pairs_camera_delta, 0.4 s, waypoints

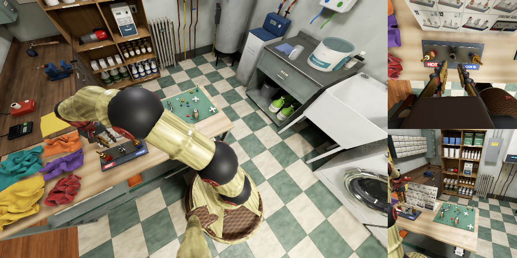R -475 71 731, -1 50 86, 85 -45 27, 29. Base. Camera 860, 1 -50 -86

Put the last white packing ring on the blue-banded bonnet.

position x=+115 y=-77 z=+59 rotation rx=+0.0 ry=+0.5 rz=-0.3 grip=+3 | base forward=+0 left=+0 turn_left=+0.0
